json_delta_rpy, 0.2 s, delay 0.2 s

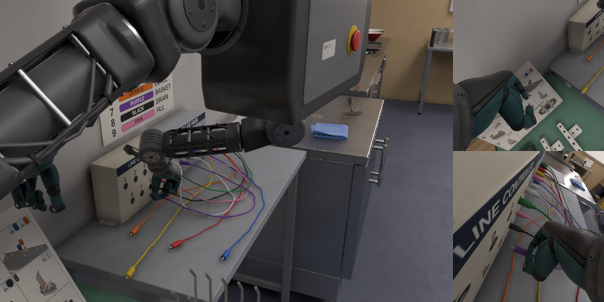R 476 -192 39, 12 18 -98, 6 -98 -18, 0, tips 17 37 106, 19 54 108, 6 45 62, -10 43 56. L 334 258 266, -21 0 -98, -98 1 21, 8, tips 17 -30 107, 18 -64 108, 6 -44 74, -10 -40 66. Base. Camera -306 647 672, 50 -77 -39, -84 -55 0

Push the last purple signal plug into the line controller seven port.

{"right": {"position": {"x": 8.2, "y": 2.5, "z": 0.9}}}
